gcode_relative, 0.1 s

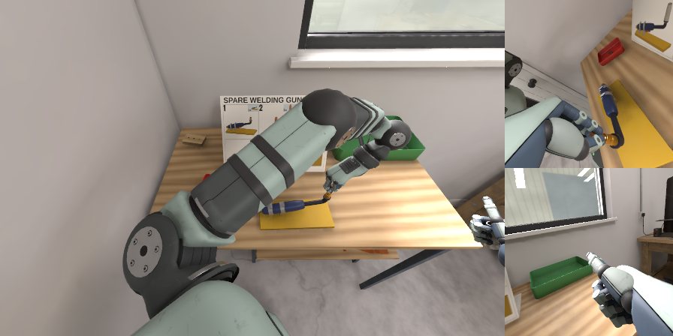R 597 -64 1070, 9 86 -51, 100 -6 7, 0, tips 55 80 67, 19 34 50, 5 31 48, -10 29 45. L 498 183 1013, 2 -2 -100, 94 -35 2, 0, tips 15 -30 104, 20 -41 105, 5 -44 105, -8 -36 47. Base. Head 52 49. Camera 107 60 1487, 41 52 -75, 78 -62 0

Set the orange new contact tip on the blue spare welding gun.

T2 G91 G1 X0.5 Y-0.6 Z-1.9 A0.0 B0.0 C3.5 S0.0
T2 M100 (thumb) -0.2 2.1 1.4
T2 M100 (index) 0.7 -1.6 0.9
T2 M100 (middle) 0.0 -2.0 0.6
